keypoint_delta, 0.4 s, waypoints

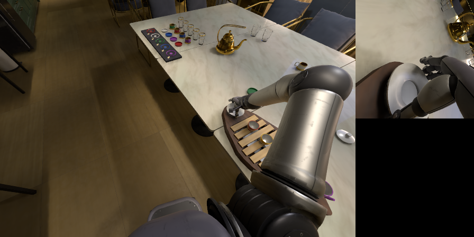R 313 609 486, 9 100 0, -6 1 100, 81, tips 15 -13 102, 20 106 95, 3 88 105, -10 87 103. Base. Head -15 55. Camera 674, 0 82 57, 100 0 0

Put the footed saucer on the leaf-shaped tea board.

R500504500499500500499499500t498513503i500500500m499490500r501495501 B500500500
